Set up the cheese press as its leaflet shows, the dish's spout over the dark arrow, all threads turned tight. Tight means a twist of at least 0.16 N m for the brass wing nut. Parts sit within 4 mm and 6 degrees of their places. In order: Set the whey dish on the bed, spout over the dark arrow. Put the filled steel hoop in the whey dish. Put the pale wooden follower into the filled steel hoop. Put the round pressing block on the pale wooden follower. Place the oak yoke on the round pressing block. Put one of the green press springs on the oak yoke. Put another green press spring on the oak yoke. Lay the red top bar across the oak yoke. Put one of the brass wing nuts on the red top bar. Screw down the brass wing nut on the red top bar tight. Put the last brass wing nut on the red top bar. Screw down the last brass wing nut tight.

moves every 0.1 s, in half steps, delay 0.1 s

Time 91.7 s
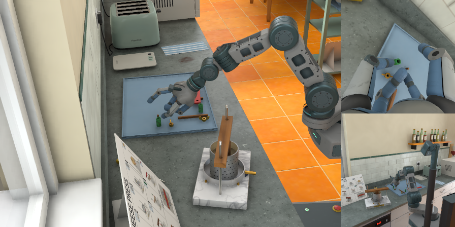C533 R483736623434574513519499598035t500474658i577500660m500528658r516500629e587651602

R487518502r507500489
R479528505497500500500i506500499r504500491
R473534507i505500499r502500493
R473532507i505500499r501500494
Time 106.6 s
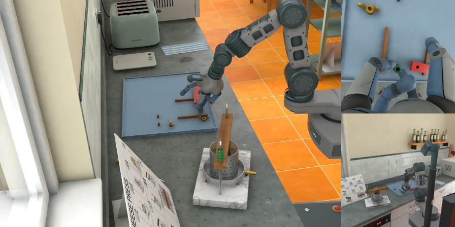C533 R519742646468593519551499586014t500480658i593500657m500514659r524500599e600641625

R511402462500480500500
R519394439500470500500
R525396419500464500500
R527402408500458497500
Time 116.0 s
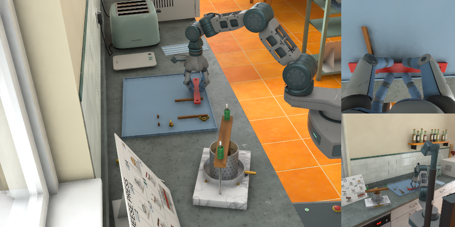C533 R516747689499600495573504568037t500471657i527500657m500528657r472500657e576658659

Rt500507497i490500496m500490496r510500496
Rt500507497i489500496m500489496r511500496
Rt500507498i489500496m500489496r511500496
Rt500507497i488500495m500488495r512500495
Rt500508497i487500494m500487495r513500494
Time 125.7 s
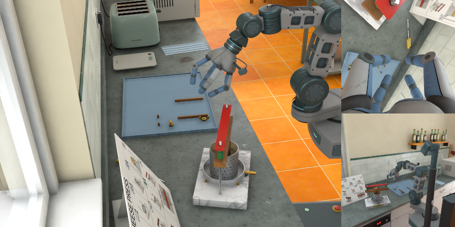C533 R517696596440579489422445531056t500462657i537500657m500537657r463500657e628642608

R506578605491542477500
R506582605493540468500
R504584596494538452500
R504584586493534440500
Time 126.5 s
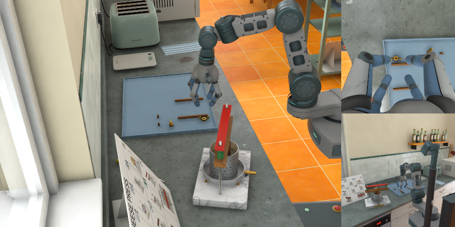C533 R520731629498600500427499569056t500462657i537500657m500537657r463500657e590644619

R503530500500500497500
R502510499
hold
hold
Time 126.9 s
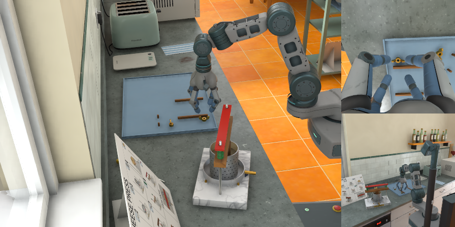C533 R520735630499600500427500569056t500462657i537500657m500537657r463500657e588645619

hold
R500514500t500511500i488500500m500488500r511500500
R498530501
R500544503502500499500t500512500i488500500m500488500r512500500
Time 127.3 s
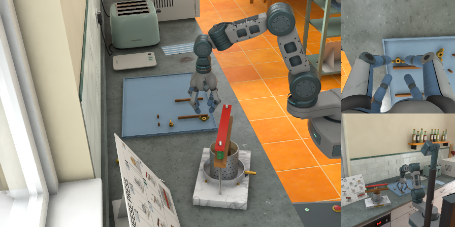C533 R520738630499600500427500569040t500470657i530500658m500530658r470500657e586646619

R500548503t500508500i492500500m500492500r508500500
R500542500t500507497i489500496m500489496r510500496
R502530499t500504500i496500500m500496500r504500500
R502514499t500506498i491500496m500491496r509500496
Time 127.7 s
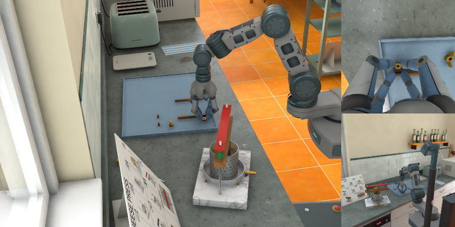C533 R520747630500600501427500569021t500479656i519500656m500519656r480500656e583647619

R500504500t500513494i480500489m500480489r520500489
Rt500501499i497500499m500497499r502500499
Rt500506498i490500496m500490496r509500496
Rt500505498i491500496m500491496r509500496
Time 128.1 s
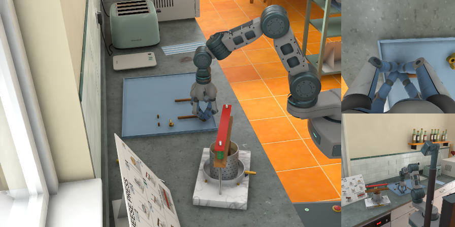C533 R520747630500600501427499569007t500485654i510500652m500511653r488500652e583648619

R499500498500510500500t500503499i496500498m500495498r505500498
R499500496500528500500i498500499m500498499r502500499
R498502491500540500500t500499501i501500500m500499500r500500501
R497502490500546500500t500498501i501500501m500500501r499500501
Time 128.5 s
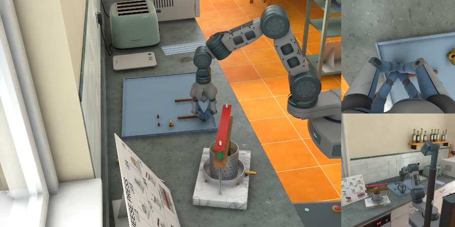C533 R520747629500600501440499580004t500487654i509500652m500510653r489500653e583648618

R497502490500546500500
R497502490500546500500t500501500i500500501m500499500r501500500
R497502490500546500500t500501500m500501500r500500501
R497502490501546502500t500500501i501500501m500501501r499500501
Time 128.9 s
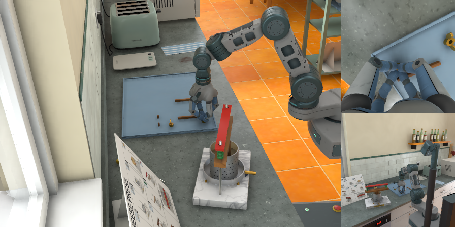C533 R520747627500600501470499595006t500486655i510500653m500511653r488500653e582648616

R497502490501544502500t500499501i503500502m500503502r498500502
R497502490500542500500t500498501i505500502m500504502r497500502
R498502494500532500500t500498501i505500502m500504502r496500502
Ri503500502
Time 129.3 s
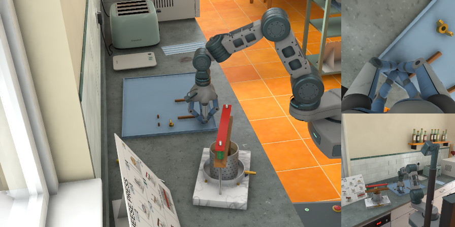C533 R519747625500600501499499600010t500484656i514500655m500513655r486500655e582648614

R500500500498504501500r497500502
R500500500t500498500i503500501m500503501r497500501
R500500500500500500500m500503501r498500501
Rt500498501i504500501m500504502r497500501
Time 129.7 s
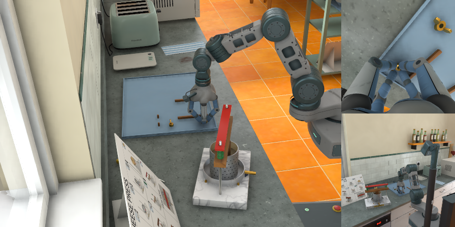C533 R519747625500600501501499600015t500482656i517500657m500516656r483500656e582648614

hold
Rt500499501
hold
Rm500501500
R500494500500498500500t500492500i509500500m500509500r491500500
R500480500500490500500t500482500i518500500m500519500r482500500
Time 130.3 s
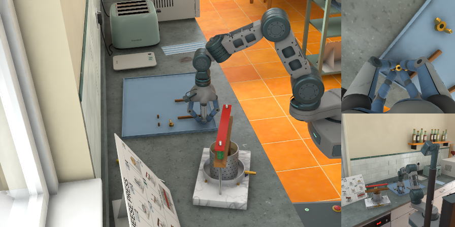C533 R519747625500600501501499600020t500480657i519500657m500519658r481500657e583648614

R500470500500476500500i517500500m500517500r483500500
R501474502500456500500
R498482501499440498500
R500488503499432498500
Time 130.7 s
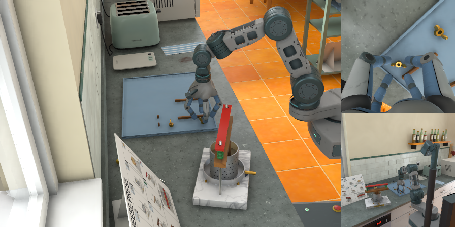C533 R519742625499600501477499597054t500463657i536500657m500537658r464500657e585647615

R498490501500432500500
R500492503500440500500
R498494501499452498500
R498496501499472498500
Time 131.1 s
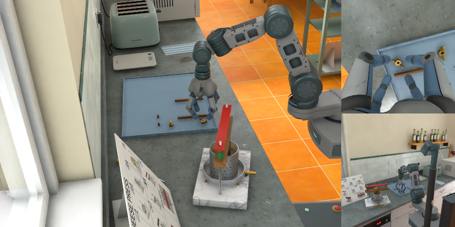C533 R519740626500600500436499577056t500463657i537500657m500537658r463500657e585647617

hold
hold
hold
R501520502501502502500
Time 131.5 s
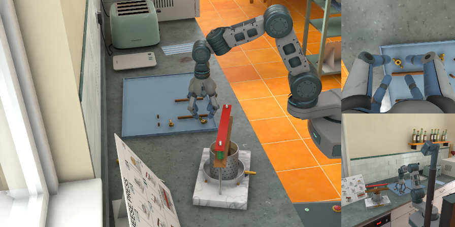C533 R519740626500600500430500571056t500463657i537500657m500537658r463500657e585647617

R501540502
R500546500500502500500
R500538500
R502522499
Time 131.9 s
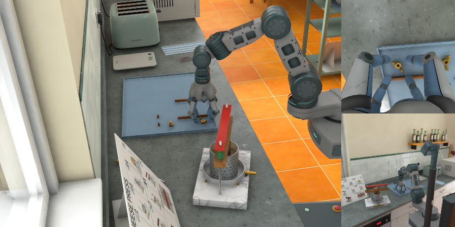C533 R519747626500600500431500572056t500463657i537500657m500537658r463500657e582648618

hold
hold
hold
Rt500505500i495500500m500494500r505500500
hold
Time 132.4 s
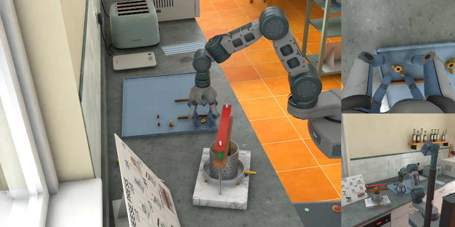C533 R519749626500600500431500572054t500464657i537500657m500537658r463500657e582648618

Rt500505500i495500500
Rt500505500i495500500m500494500r505500500
Rt500505500i495500500r504500500
Rt500501500i499500500m500499500r501500500
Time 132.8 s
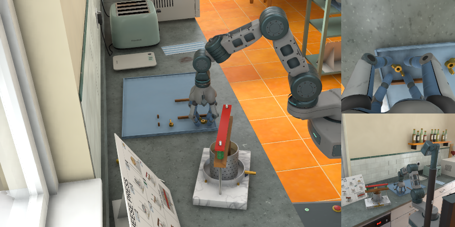C533 R519749626500600500431500572041t500470658i530500657m500530658r469500657e582648618

Rt500504498i494500498m500492497r506500498
Rt500507497i489500496m500487495r510500496
Rt500509496i487500494m500485493r513500494
Rt500510496i488500495m500484493r512500495
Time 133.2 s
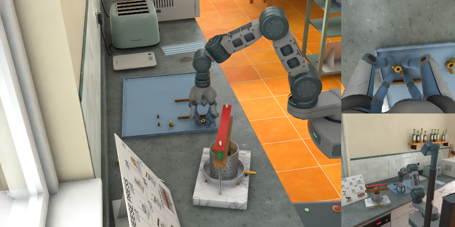C533 R519749626500600500431500572037t500471657i521500654m500528657r478500654e582648618

Ri494500497m500485494r507500497
Rt500510496i496500499m500485494r504500499
Rt500510497i499500500r501500500
R500494500t500509497i500500501m500486495r499500501
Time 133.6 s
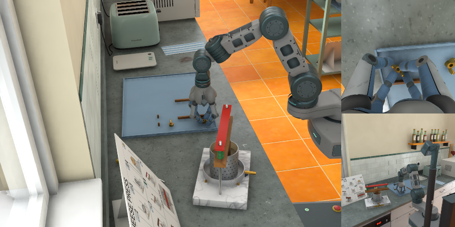C533 R519749626500600500431500572037t500472657i516500652m500527657r484500652e582648618

R500472500t500508497i501500500m500487495
R502446496t500507498i502500501m500488496r498500502
R510418480500494500500t500506498i503500501m500490496r496500502
R519402459500490500500i504500502m500491497r496500502
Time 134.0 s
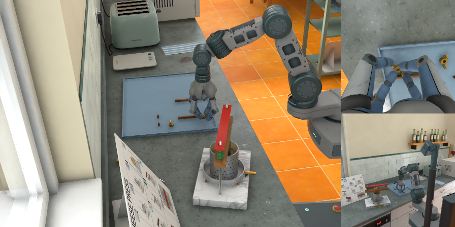C533 R520739624499600500430499571037t500472657i518500653m500528657r482500653e587646616

R528398437502486499500t500505498m500492497r495500501
R536404424502482499500t500504499i504500502m500493498
R538408417499480498500r497500501
R539410414499480498500m500493497
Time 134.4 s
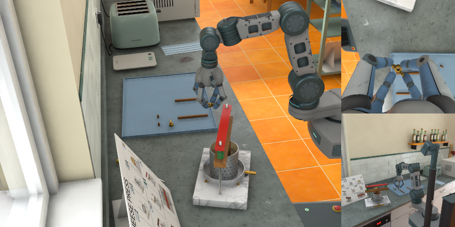C533 R527718609499600500422499563038t500471657i522500655m500528658r478500654e599642610

R539410414500478497500t500505498i500500499m500492497
R538416417500480497500
R528442440500486500500
R513468468500492500500r501500499
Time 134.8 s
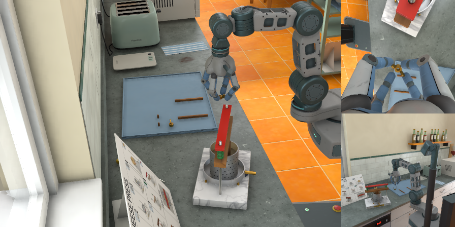C533 R534701593499600501414499552038t500471657i522500654m500528657r477500655e606641605

R507482482499494498500t500506498i498500500m500490496r503500499
R506484485t500507498
R504482482499496498500i497500499m500488495r504500498
R506482481m500489496r502500500e498502487
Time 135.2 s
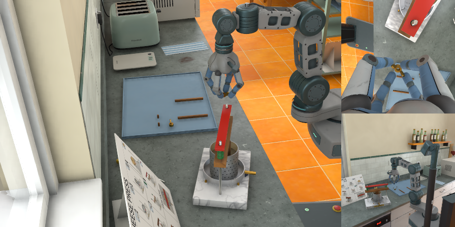C533 R535698590500600500413500549037t500472657i520500654m500528657r480500654e606641604

R508484484500496500500t500506498i499500500m500490496r500500501e500500490
R511482484501496502500t500505498i502500501m500492497r498500501e503498500
R508482487501496502500i503500502m500493498r497500501e502500503
R506484488502496499500t500504499i504500502m500494498r496500501
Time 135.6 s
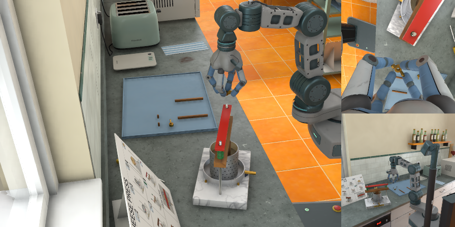C533 R537694586499600500411499546037t500471657i520500654m500528657r479500654e607641603

R514466462502492499500t500503499i504500501m500495498r496500501
R524440432500484500500i503500501
R518444417500482500500m500495498
R495474416500484500500t500504499m500494498r500500501
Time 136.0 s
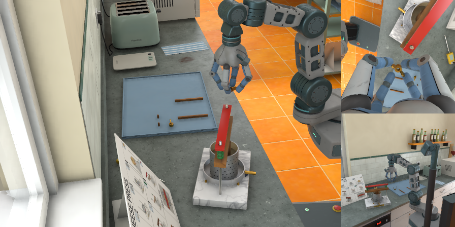C533 R541684574499600501407499538038t500471657i524500656m500528657r476500655e605642598

R474506435499490498500t500505498i498500499m500492497r502500499
R469524461
R476524485r502500499
hold
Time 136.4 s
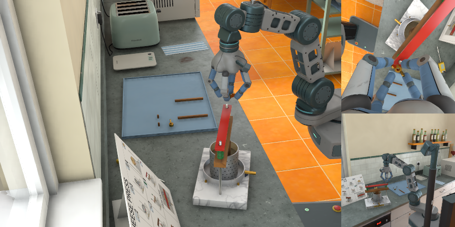C533 R535687565500600500406500533038t500472657i522500655m500528657r477500655e598644593

R497502500t500506499i498500500m500490497r502500500
Rt500506498i498500499
hold
R500502500498498501500t500504499i502500501m500493498r498500501
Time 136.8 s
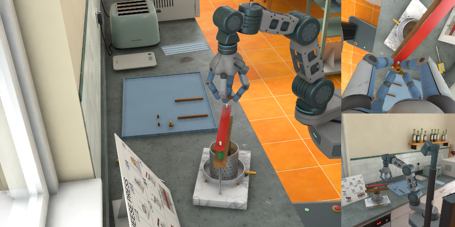C533 R535688565500600500406500533037t500472657i520500654m500528658r479500655e598644593

R502508499497498502500t500503499i504500502m500494498r496500501
R501516502495498504500t500502499i505500502m500495498r495500501
R502520503t500502499m500496498r496500501
R501520502i503500501m500497499r497500501
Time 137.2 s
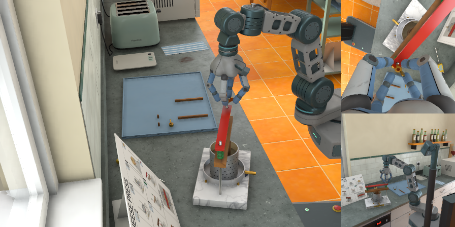C533 R535690565498600497405499532038t500471657i525500656m500529658r475500656e600643594

R500518500t500503499i501500500m500495498r500500501
R500516500t500505498i497500499m500492497r503500499
R500510500t500506498i496500498m500491497r505500498
hold
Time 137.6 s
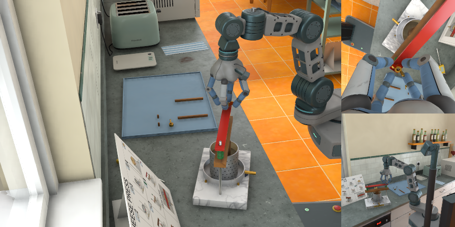C533 R535694565498600497405499532038t500472657i524500655m500528657r476500656e601643594

Rr502500499
Rt500504499i499500500
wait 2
Rt500503499m500495498
Rt500501500m500499500
R501500504502500499500t500499500i502500500m500501500r499500500
R503498510t500496500i504500500m500503500r496500500
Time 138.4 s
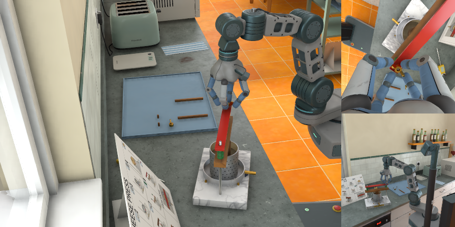C533 R535694565498600498405499532038t500471658i522500655m500529658r478500655e601643594

R505496514502500499500t500494500i507500501m500506500r493500501
R506492518502500499500t500492500i511500502m500508500r489500502
R505494516503500498500i511500502r490500502
R502494516503502498500t500497500r492500502
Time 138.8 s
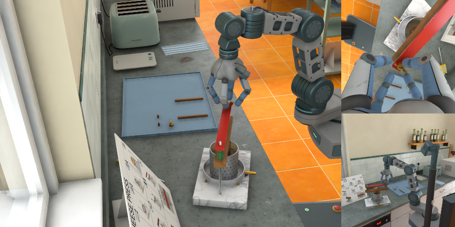C533 R536693568499600499405500532052t500464658i530500656m500535658r470500656e602642596

R492496516i506500501r495500501
R482500516
R483502520500502500500
R489500526r499500500
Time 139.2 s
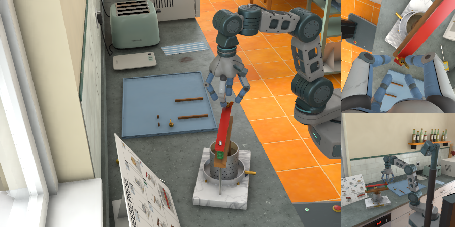C533 R534692571500600500406500533056t500462658i537500657m500538658r464500657e599643597

R500498530500502500500
R508500531500504500500i498500500
R517500527i496500499
R525500521i494500499
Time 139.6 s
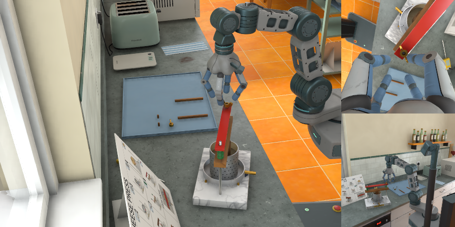C533 R534693577500600500406500535056t500462658i542500658m500538658r463500657e602642600

R531500512500502500500
R531500502i493500499
R532498489500502500500i494500499
R529498481502502499500
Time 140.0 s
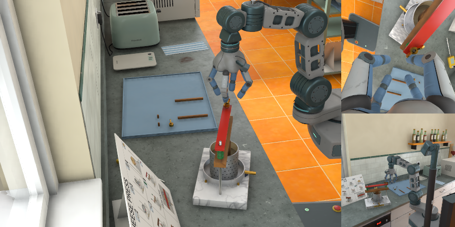C533 R540693579500600500407500537056t500462658i537500658m500538658r463500657e608641601

R521500475500502497500i498500499
R510502470i501500500
R501502467500502500500i503500501
R492502469i505500501
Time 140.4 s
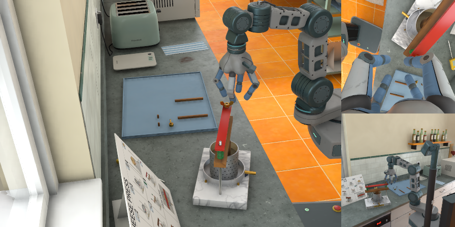C533 R544692573501600500408501538056t500462658i531500656m500538658r463500657e609641599

R481502474500502500500i507500502
R474502482500502500500i508500502
R470502490i509500502
R470500500500502500500i509500502
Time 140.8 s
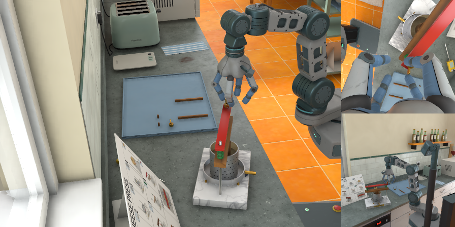C533 R540693568501600501408500540056t500462658i534500657m500538658r463500657e604642596

R471500511500504500500i508500502
R474500519
R482500526498504501500
R491500532i499500500
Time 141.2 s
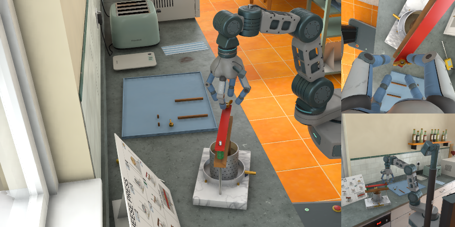C533 R535693571501600500409500541056t500462658i543500659m500538658r463500657e600643596

R504500532500502500500i497500499
R511500529i495500499
R521500522500504500500i493500498
R525500514i492500498
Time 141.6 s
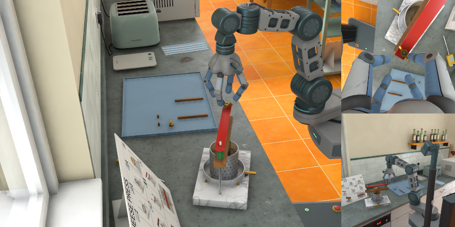C533 R536693577500600500410500543056t500462658i545500659m500538658r463500657e603642599

R519500509i490500498
Ri490500498
Ri492500498
Ri494500498
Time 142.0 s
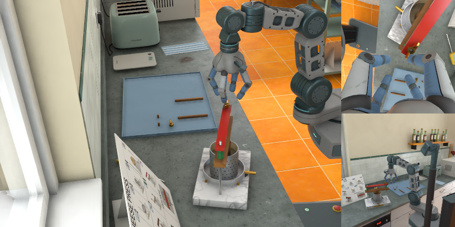C533 R538693578500600500410500544056t500462658i538500657m500538658r463500657e606641600

hold
hold
hold
R514498499501500502500i498500500
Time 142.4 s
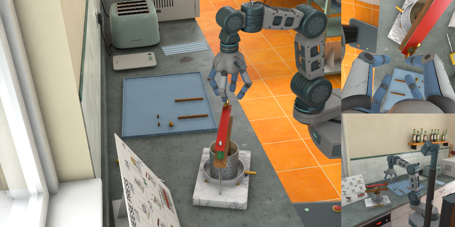C533 R538693578500600500410500544056t500462658i535500656m500538658r463500657e606641600

R526498498i499500500
R530500490
R526500481500502500500i501500501
R517502473
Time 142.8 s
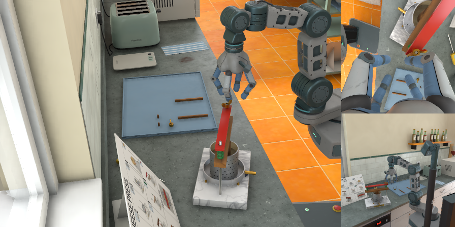C533 R543693577499600500410499545056t500462658i533500656m500538658r463500657e611641600

R509502468500502500500i504500501
R499502468
R489502471502502499500i506500502
R479502475i507500502
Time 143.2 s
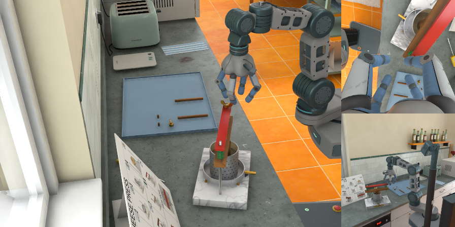C533 R544693571499600500411499546056t500462658i532500656m500538658r463500657e609641597

R473502483500502500500i508500502
R468502494i508500502
R468500504498504501500i507500502
R471500514i506500501
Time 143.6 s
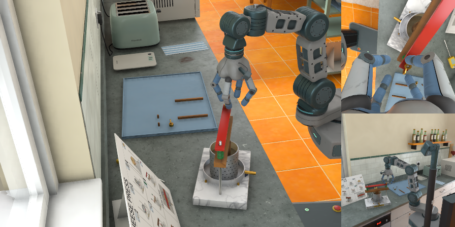C533 R539693568500600501412499547056t500462658i538500658m500538658r463500657e603642595

R478500521500504500500
R486500528i501500500
R494500532i499500499
R504500532500502500500i496500499
